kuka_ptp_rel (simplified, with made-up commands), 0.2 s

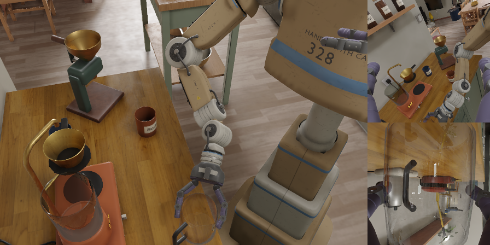R joints 41 34 -93 93 27 -35 -32, 503 -133 69, 82 34 -46, -38 93 0, 96, tips 0 -56 146, 0 57 146. L joints 156 34 -146 135 34 4 -172, 279 -12 562, 8 -99 -14, -93 -2 -37, 126, tips 0 75 146, 0 -74 147. Torso joints 681. Camera 845 75 897, -53 -40 -75, -61 79 0

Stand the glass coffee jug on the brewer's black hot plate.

R: GRIP(79.3)
R: SET_thumb({thumb_x 0.0, thumb_y 18.1, thumb_z 1.7})
R: SET_index({index_x 0.0, index_y -36.6, index_z -2.3})
